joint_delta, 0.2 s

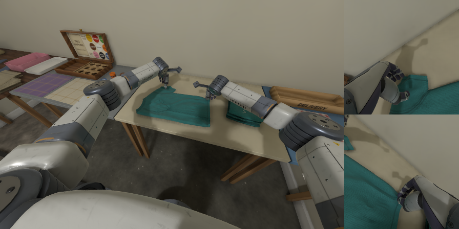R joints 78 16 -86 67 43 -60 60, 737 -44 30, 11 0 -99, 99 3 11, 0, tips 15 44 122, 20 56 125, 4 58 125, -12 52 122, -28 53 109. L joints 78 26 -77 50 50 -58 44, 795 252 42, 5 1 -100, -98 -21 -5, 41, tips 15 -19 124, 21 -75 126, 4 -75 125, -12 -75 122, -28 -78 110. Torso joints 602. Base. Camera 126 21 512, 64 18 -75, 27 -96 0

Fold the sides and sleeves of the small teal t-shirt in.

Rt504526486i500483493m501491496r500500500l500500500 L495498501495502501497501t500501500i500500500m500499500r500500500l500499500
